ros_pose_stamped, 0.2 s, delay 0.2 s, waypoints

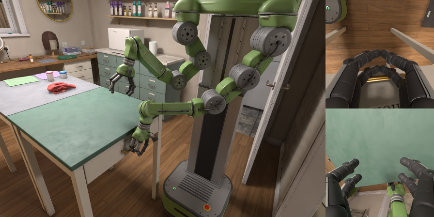R 343 -416 292, 31 -14 -94, -86 39 -34, 80, tips 18 -48 146, 18 48 147, -18 48 146, -18 -48 147. L 423 -226 26, 17 -13 -98, 98 3 17, 0, tips 18 7 146, 18 -6 146, -18 -6 146, -18 7 145. Base. Camera 968 274 653, -75 -49 -45, -57 82 5
right_pose: {position: {x: 0.3434, y: -0.4162, z: 0.2922}, orientation: {x: -0.533, y: 0.829, z: -0.145, w: 0.093}}
right_gripper: {position: 0.0804}
right_thumb: {thumb_x: 0.0180, thumb_y: -0.0481, thumb_z: 0.1464}
right_index: {index_x: 0.0184, index_y: 0.0483, index_z: 0.1466}
right_middle: {middle_x: -0.0184, middle_y: 0.0483, middle_z: 0.1463}
right_ring: {ring_x: -0.0184, ring_y: -0.0482, ring_z: 0.1467}
left_pose: {position: {x: 0.4229, y: -0.2262, z: 0.0264}, orientation: {x: 0.696, y: 0.710, z: 0.013, w: 0.110}}
left_gripper: {position: 0.0000}
left_thumb: {thumb_x: 0.0184, thumb_y: 0.0074, thumb_z: 0.1459}
left_index: {index_x: 0.0184, index_y: -0.0057, index_z: 0.1463}
left_middle: {middle_x: -0.0184, middle_y: -0.0056, middle_z: 0.1455}
left_ring: {ring_x: -0.0184, ring_y: 0.0073, ring_z: 0.1453}
base: {forward: 0.0000, left: 0.0000, turn_left: 0.000}

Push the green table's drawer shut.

right_pose: {position: {x: 0.3437, y: -0.4174, z: 0.2916}, orientation: {x: -0.537, y: 0.826, z: -0.144, w: 0.093}}
right_gripper: {position: 0.0812}
right_thumb: {thumb_x: 0.0180, thumb_y: -0.0493, thumb_z: 0.1464}
right_index: {index_x: 0.0184, index_y: 0.0489, index_z: 0.1465}
right_middle: {middle_x: -0.0184, middle_y: 0.0485, middle_z: 0.1462}
right_ring: {ring_x: -0.0184, ring_y: -0.0484, ring_z: 0.1467}
left_pose: {position: {x: 0.4241, y: -0.2173, z: 0.0291}, orientation: {x: 0.696, y: 0.709, z: 0.014, w: 0.112}}
left_gripper: {position: 0.0414}
left_thumb: {thumb_x: 0.0184, thumb_y: 0.0367, thumb_z: 0.1479}
left_index: {index_x: 0.0184, index_y: -0.0363, index_z: 0.1483}
left_middle: {middle_x: -0.0184, middle_y: -0.0363, middle_z: 0.1481}
left_ring: {ring_x: -0.0184, ring_y: 0.0371, ring_z: 0.1478}
base: {forward: -0.0003, left: 0.0002, turn_left: 0.000}
